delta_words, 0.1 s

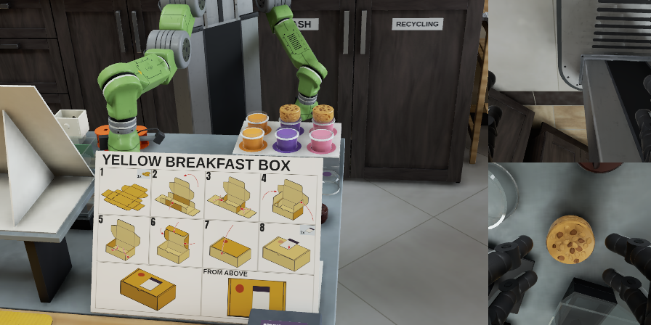R -311 767 1254, -9 100 -2, 23 0 -97, 63, tips 19 -40 146, 18 40 147, -18 40 147, -18 -40 147. L 135 1006 1927, -14 97 21, -83 0 -56, 126, tips 18 74 147, 18 -74 147, -18 -74 147, -18 74 147. Base. Camera 1604, -3 50 87, 100 5 0

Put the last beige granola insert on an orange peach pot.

R right 1 down 4 tipaway 0 close 3t500503500i500497500m500497500r500503500 L right 0 tipaway 0 B500500500
